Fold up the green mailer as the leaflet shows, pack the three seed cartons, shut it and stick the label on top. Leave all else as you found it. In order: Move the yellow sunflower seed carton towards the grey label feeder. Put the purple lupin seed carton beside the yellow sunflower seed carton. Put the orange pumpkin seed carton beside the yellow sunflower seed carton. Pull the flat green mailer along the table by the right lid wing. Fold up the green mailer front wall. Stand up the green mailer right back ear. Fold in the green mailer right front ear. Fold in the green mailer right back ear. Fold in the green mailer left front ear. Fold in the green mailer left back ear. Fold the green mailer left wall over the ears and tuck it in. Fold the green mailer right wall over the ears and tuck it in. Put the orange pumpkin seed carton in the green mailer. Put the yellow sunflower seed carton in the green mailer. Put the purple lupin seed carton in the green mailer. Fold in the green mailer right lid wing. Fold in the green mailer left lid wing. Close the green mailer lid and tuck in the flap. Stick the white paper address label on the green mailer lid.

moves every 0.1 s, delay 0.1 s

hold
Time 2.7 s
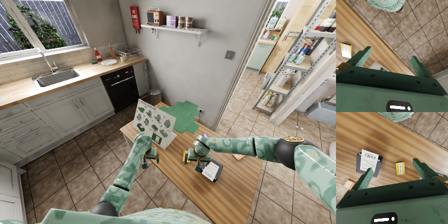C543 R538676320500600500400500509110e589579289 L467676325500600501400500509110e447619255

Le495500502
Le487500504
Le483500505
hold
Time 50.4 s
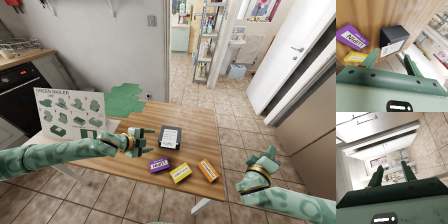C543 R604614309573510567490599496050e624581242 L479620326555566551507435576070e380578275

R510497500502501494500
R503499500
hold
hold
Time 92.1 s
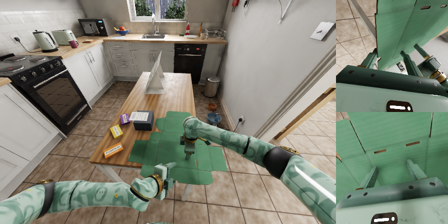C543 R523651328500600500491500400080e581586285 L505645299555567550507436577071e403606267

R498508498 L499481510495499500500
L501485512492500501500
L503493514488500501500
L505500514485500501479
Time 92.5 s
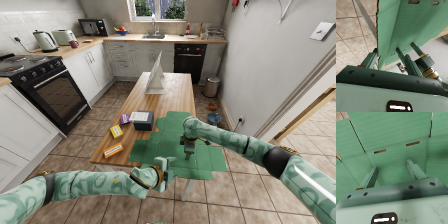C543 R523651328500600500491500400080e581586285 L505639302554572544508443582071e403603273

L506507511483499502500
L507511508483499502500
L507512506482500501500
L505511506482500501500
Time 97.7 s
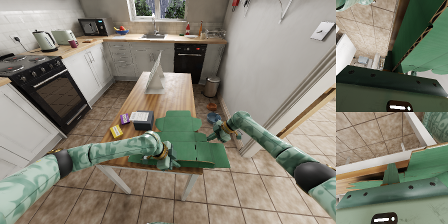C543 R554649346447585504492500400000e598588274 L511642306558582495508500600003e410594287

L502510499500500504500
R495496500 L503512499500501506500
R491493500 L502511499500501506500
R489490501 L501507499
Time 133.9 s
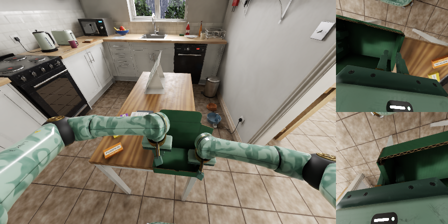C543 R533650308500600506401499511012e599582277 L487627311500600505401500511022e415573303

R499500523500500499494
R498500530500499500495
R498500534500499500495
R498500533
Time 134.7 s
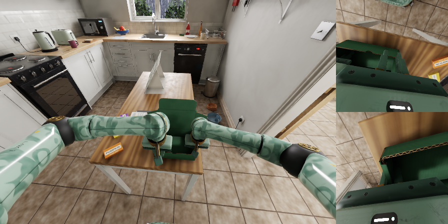C543 R532650328500600505400500509009e589581284 L487627311501600505401500511022e415573303

hold
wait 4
R501499498
hold
R500500499500499500500
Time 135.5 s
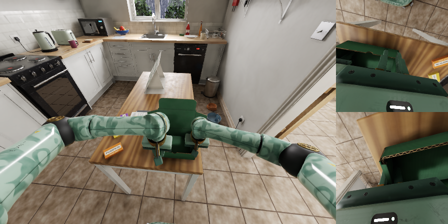C543 R532650328501600505400500509009e590581284 L487627311501600505401500511022e415573303

hold
hold
R500502499500500500506
R500505499
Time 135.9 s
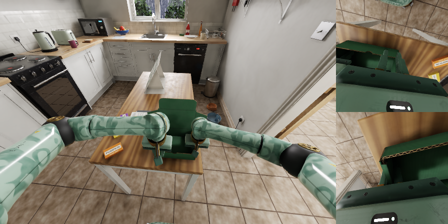C543 R532650328500600505400500509009e590581284 L487627311501600505401500511022e415573303

R500507500
R500509500
hold
R500509499500500500510
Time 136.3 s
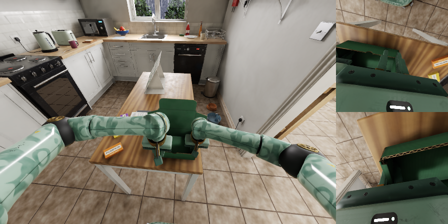C543 R532651329500600505400500508009e589581285 L487627312501600505401500511022e415574303

hold
R499508499
R499506499
R499503499500501499504
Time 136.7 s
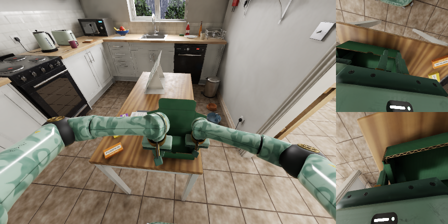C543 R532651329500600505400499508018e590581284 L487627312501600505401500511022e415574303

R498498499
R496492499
R497475500
R499460500
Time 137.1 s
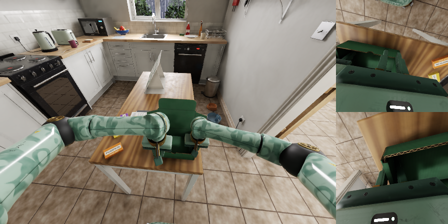C543 R531648328501600505400500509022e590580284 L487627311501600505401500511022e415573303

R500454500
R499457500
R495471500
R491487500
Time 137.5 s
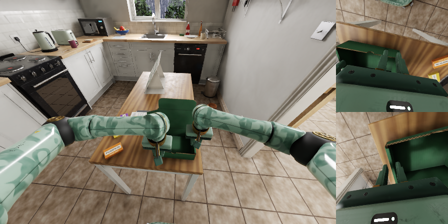C543 R531631328501600506400500509022e592571287 L487627311501600505401500511022e415573303

R489500501
R490507501
R494511500
R498513499
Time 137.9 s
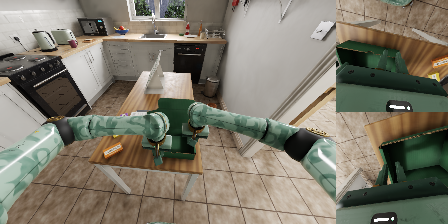C543 R526631328501600505400500509022e589570289 L487627311501600505401500511022e415573303

R500513500
R500512499
R501511499
R501511499
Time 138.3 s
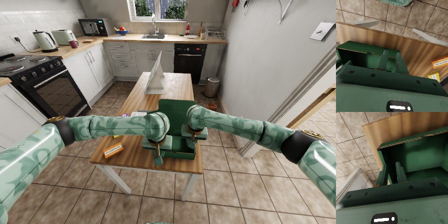C543 R526634329501600506400501509022e588572290 L487627312501600505401500511022e415574303

hold
hold
hold
R501491499 L492499508501503500540
R501474500500499502528 L482498516501507499540
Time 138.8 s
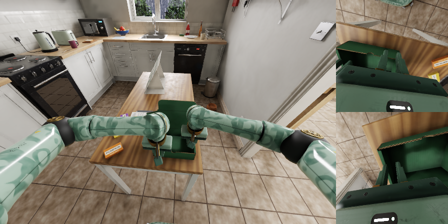C543 R526634329502600506400501509022e588572290 L487627312501600505401500511022e415574303

R502472501502496503500 L470496524502512498540e471502487
R506483501503493503500 L462495528503515498518
R511490502505489505500 L457495532504517498500
R515490504507485506500 L457496534504517498500
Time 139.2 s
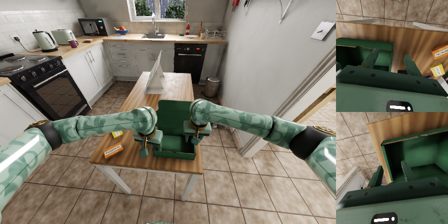C543 R528625329499600508400498504050e592568289 L476626320504600508403502526070e404574298

R516490504508483507500 L457497532504517498500
R516489504508483507500 L457499527504517498500
R516490505507484507500 L455506514504517498500
R516490505507483507500 L453514501504517498500
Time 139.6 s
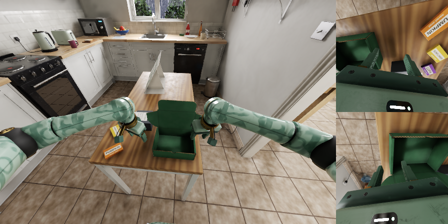C543 R534621331486598516402490480050e602569282 L458624333510599512413503549070e391572290

R516491505508483507500 L452519493504516498500
R517490505508484507500 L452520490504516498500
R517491505508484506500 L452520488504517499500
R517491505508483506500 L454519489504516499500
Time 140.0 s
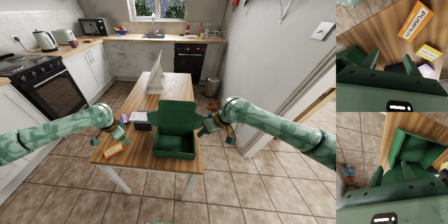C543 R541617333472593522412483456050e611570274 L438632332516598514427502568070e377571275

R516491505508483507500 L462516491503513498500
R517490505508483507500 L472512493502510499500
R517490504508483507500 L486506496
R517490504508483507500 L495502499500502500500
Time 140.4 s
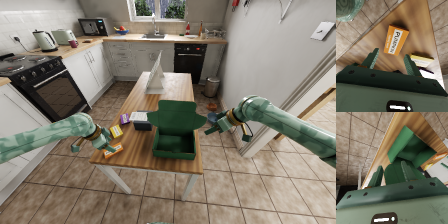C543 R548613335457587524427482434050e617571266 L422638329521597515441500581070e369567264

R516491504508484507500
R515491505508484506500
R510492508508483506500 L501499499
R504493512508483507500
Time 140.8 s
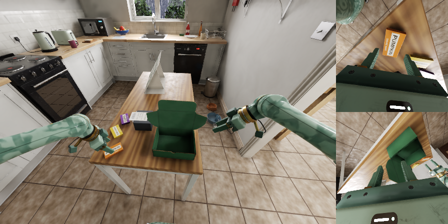C543 R555609338442579521449485415050e620571262 L421639328521597515443500582070e368567263

R498494516508483507500
R496495517508483506500
R495494518508483506500
R495495517507484506500
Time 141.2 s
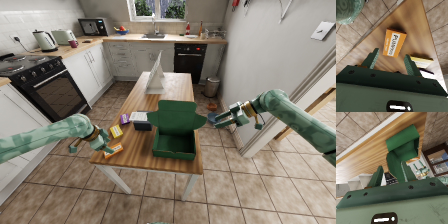C543 R555606344431571514470490405050e615573267 L421639328521597515443500582070e368567263

R496496514506487505500
R497497510505491504500
R499498505
hold
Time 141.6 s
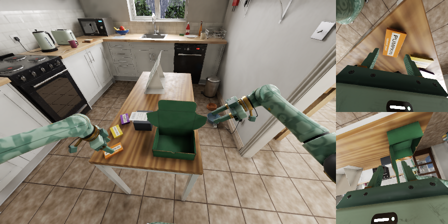C543 R553605350424565506490497401050e608574275 L421639328521597515443500582070e369567263

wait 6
L500499499
hold
hold
hold
L500510499500500500497
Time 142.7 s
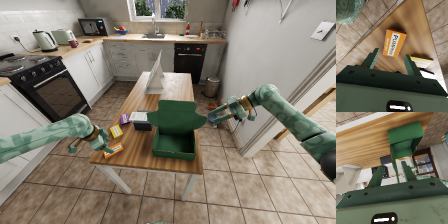C543 R553605350424564506490498400050e607574275 L421639328521597515443500582070e368567263

L500520499
L500523499500500500497
L500519499
L500516499
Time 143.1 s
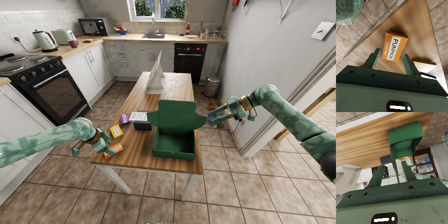C543 R553605350424564506490498400050e607574275 L421646328521597514443500582064e370570264

L500512499
L500507499
hold
hold
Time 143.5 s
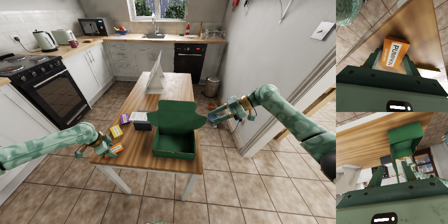C543 R553605350424564506490498400050e607574275 L421651328521597514443500582064e371572264

L500499500500500500497
hold
L500499500500500500497
hold
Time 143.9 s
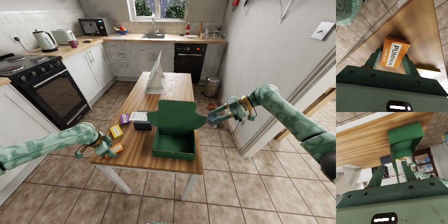C543 R553605350424564506490498400050e607574275 L421651328521597514443500582061e371572264

L500499500501500500497
hold
L500500499500500500497
hold
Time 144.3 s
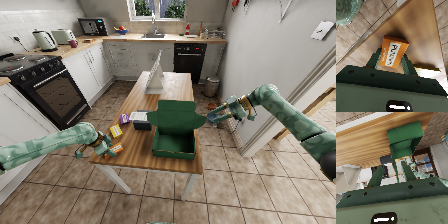C543 R553605350424564506490498400050e607574275 L421651328521597515443500582054e371572264

hold
L500500500500500500497
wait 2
L500488500500497500500
L501476500500493500500
L506466502500489500500
